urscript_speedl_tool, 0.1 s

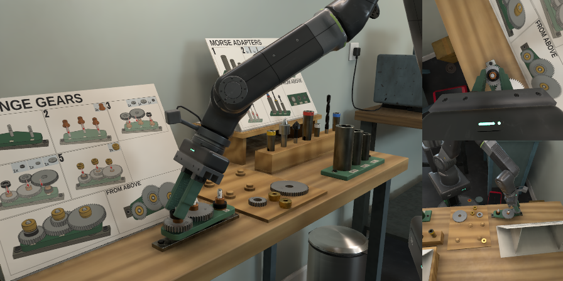R -61 304 739, -44 87 -23, -47 -1 89, 28. Camera 365, 0 23 97, 100 0 0

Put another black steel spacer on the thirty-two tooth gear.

speedl(in_tool([-0.008, 0.003, 0.014, 0.00, 0.00, 0.00]), a=5)
rq_move(218)
